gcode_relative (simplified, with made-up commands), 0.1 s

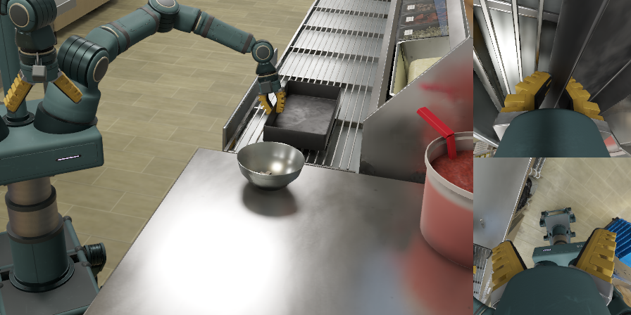R 464 12 341, 0 0 -100, 0 -100 0, 87. L 48 790 15, 32 13 -94, 59 75 30, 3. Camera 1659 -149 885, -78 39 -49, 43 90 3

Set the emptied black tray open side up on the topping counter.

T2 G91 G1 X-0.7 Y-0.8 Z-0.1 A0.0 B0.0 C0.0 S42.7
